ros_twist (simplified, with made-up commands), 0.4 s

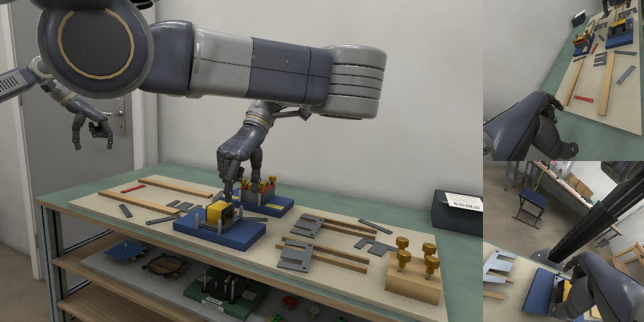R 398 -224 115, 0 0 -100, -98 21 0, 46, tips 15 5 125, 15 88 126, 6 44 75, -10 40 66, -21 39 59. L 443 297 142, 0 0 -100, -73 68 0, 46, tips 15 -5 124, 15 -88 125, 6 -43 74, -10 -40 66, -21 -39 60. Base. Camera -162 -511 329, 86 45 -23, 47 -88 4

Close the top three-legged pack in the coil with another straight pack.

right_twist: {linear: {x: 0.039, y: -0.032, z: -0.001}, angular: {x: 0.01, y: -0.01, z: -1.74}}
right_gripper: {position: 0.046}
right_thumb: {thumb_x: 0.000, thumb_y: 0.000, thumb_z: 0.000}
right_index: {index_x: 0.000, index_y: 0.000, index_z: 0.000}
right_middle: {middle_x: 0.000, middle_y: 0.000, middle_z: 0.000}
right_ring: {ring_x: 0.000, ring_y: 0.000, ring_z: 0.000}
right_little: {little_x: 0.000, little_y: 0.000, little_z: 0.000}
left_twist: {linear: {x: 0.133, y: -0.151, z: -0.022}, angular: {x: -0.01, y: 0.01, z: 0.97}}
left_gripper: {position: 0.046}
left_thumb: {thumb_x: 0.000, thumb_y: 0.000, thumb_z: 0.000}
left_index: {index_x: 0.000, index_y: 0.000, index_z: 0.000}
left_middle: {middle_x: 0.000, middle_y: 0.000, middle_z: 0.000}
left_ring: {ring_x: 0.000, ring_y: 0.000, ring_z: 0.000}
left_little: {little_x: 0.000, little_y: 0.000, little_z: 0.000}
cmd_vel: {linear: {x: 0.000, y: 0.000}, angular: {z: 0.000}}
